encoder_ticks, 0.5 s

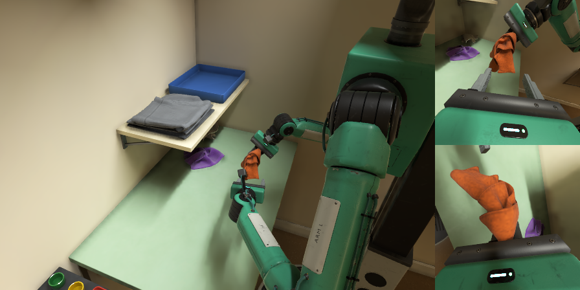R joints -1 19 -38 123 10 -72 125, 438 -40 237, 49 37 -79, 83 7 55, 14. L joints -10 43 -34 116 -78 32 -78, 363 85 250, 26 -93 -27, -96 -29 6, 72. Torso joints 920. Base. Camera 63 836 953, 43 -71 -56, -85 -53 2
2039,2261,1610,3444,2157,1230,3465,14,1933,2540,1659,3369,1159,2407,1165,72,920,0,0,2048

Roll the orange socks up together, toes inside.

2039,2261,1610,3445,2157,1230,3465,12,1979,2481,1607,3332,1088,2392,1172,72,920,0,0,2048
